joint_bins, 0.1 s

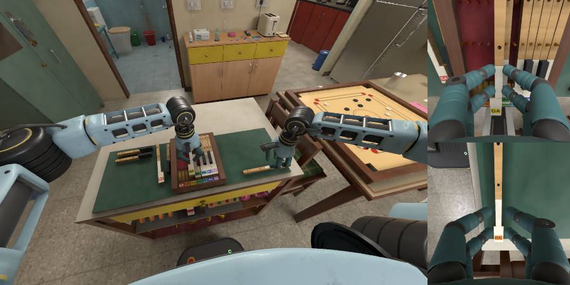R joints 107 80 -123 123 -96 75 -137, 380 -323 872, 0 0 -100, 100 1 0, 17, tips 18 -17 131, 19 17 131, -19 17 131, -19 -16 131. L joints 87 17 -95 91 -93 84 -16, 456 8 900, 0 0 -100, 1 -100 0, 7, tips 19 12 130, 19 -12 130, -19 -12 131, -19 12 131. Torso joints 681. Base. Camera 128 -17 1375, 62 -13 -78, -20 -98 0

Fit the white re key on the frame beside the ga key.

128 128 128 128 128 128 128 41 128 128 128 128 128 128 128 128 128 128 128 128 128 128 128 128 128 128 128 0 128 128 128 128 128 128 128 128 128 128 128 128 128 128 128 128
